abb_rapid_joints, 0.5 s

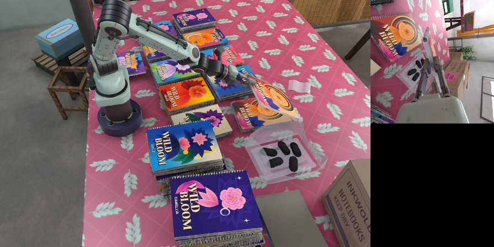R joints 72 35 57 123 0 -15 55, 453 -136 235, 84 1 -54, 54 0 84, 7. Camera 127 -778 847, 11 64 -76, 98 -19 -2
MoveAbsJ [72.3,34.6,57.1,123.1,-0.3,-15.4,55.4], vmax, fine, tool0;
g_MoveTo 7.0;

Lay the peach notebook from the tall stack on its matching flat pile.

MoveAbsJ [51.8,49.8,52.7,122.2,12.7,-34.3,59.4], vmax, fine, tool0;
g_MoveTo 0.0;
